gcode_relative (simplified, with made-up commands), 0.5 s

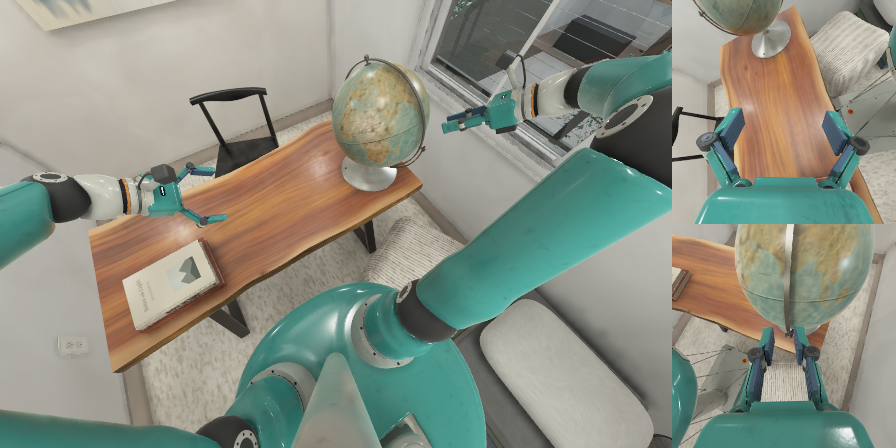R 362 -529 1107, 68 35 -65, 39 -92 -9, 26. L 493 40 1073, 5 -77 -64, -90 23 -36, 96. Camera 113 -33 1497, 38 -24 -90, -53 -85 0

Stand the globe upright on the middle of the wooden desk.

T1 G91 G1 X13.9 Y-0.3 Z11.2 A0.4 B0.1 C-0.4 S25.8
